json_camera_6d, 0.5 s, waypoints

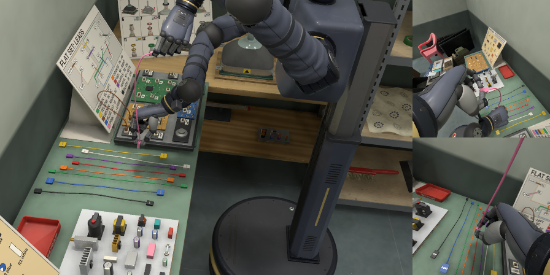R -206 10 1469, -29 90 34, -95 -30 -3, 0, tips 15 35 124, 17 54 125, 6 44 74, -10 41 66, -21 39 59. L -132 -220 1259, -48 64 60, 9 -65 76, 2, tips 18 -34 107, 20 -56 108, 6 -45 63, -10 -43 56, -22 -42 51. Base. Camera 1899, 7 -75 -65
{"right": {"position": [-0.206, 0.010, 1.469], "rotation": [-0.078, 0.332, -0.940, -0.955, -0.296, -0.026], "gripper": 0.000, "thumb": [0.015, 0.035, 0.124], "index": [0.017, 0.054, 0.125], "middle": [0.006, 0.044, 0.074], "ring": [-0.010, 0.041, 0.066], "little": [-0.021, 0.039, 0.059]}, "left": {"position": [-0.132, -0.220, 1.259], "rotation": [-0.873, -0.416, -0.254, 0.087, -0.646, 0.759], "gripper": 0.002, "thumb": [0.018, -0.034, 0.107], "index": [0.020, -0.056, 0.108], "middle": [0.006, -0.045, 0.063], "ring": [-0.010, -0.043, 0.056], "little": [-0.022, -0.042, 0.051]}, "base": [0.000, 0.000, 0.000]}

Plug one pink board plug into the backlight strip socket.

{"right": {"position": [-0.203, 0.007, 1.471], "rotation": [-0.079, 0.336, -0.939, -0.956, -0.294, -0.024], "gripper": 0.000, "thumb": [0.016, 0.045, 0.121], "index": [0.017, 0.045, 0.122], "middle": [0.006, 0.044, 0.068], "ring": [-0.010, 0.041, 0.060], "little": [-0.021, 0.039, 0.054]}, "left": {"position": [-0.133, -0.217, 1.262], "rotation": [-0.869, -0.429, -0.245, 0.109, -0.650, 0.752], "gripper": 0.000, "thumb": [0.019, -0.039, 0.104], "index": [0.020, -0.050, 0.104], "middle": [0.007, -0.045, 0.063], "ring": [-0.010, -0.043, 0.056], "little": [-0.021, -0.041, 0.052]}, "base": [0.000, 0.000, 0.000]}
